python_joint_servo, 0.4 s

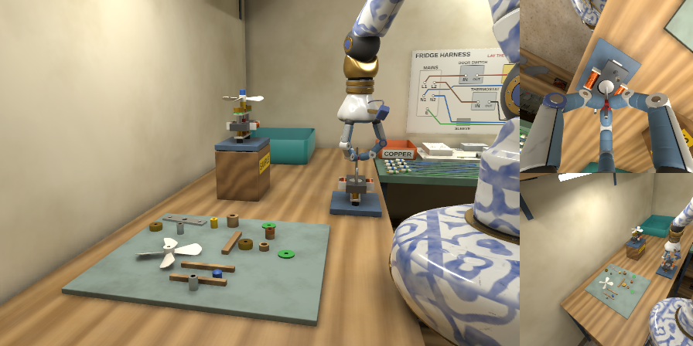R joints 50 21 2 115 -1 43 -56, 331 -303 112, 0 -1 -100, 99 16 0, 9, tips 0 -12 131, 10 6 131, -11 6 132. Torso joints 491. Base. Camera 211 558 290, 37 -90 -24, -92 -38 -1
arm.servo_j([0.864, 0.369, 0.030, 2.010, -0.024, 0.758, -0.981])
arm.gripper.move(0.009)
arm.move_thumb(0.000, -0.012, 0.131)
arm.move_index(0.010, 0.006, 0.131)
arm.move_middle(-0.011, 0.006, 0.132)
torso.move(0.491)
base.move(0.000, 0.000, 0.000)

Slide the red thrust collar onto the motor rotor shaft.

arm.servo_j([0.859, 0.458, 0.025, 2.038, -0.028, 0.639, -0.976])
arm.gripper.move(0.000)
arm.move_thumb(0.000, -0.008, 0.129)
arm.move_index(0.004, 0.004, 0.127)
arm.move_middle(-0.004, 0.002, 0.127)
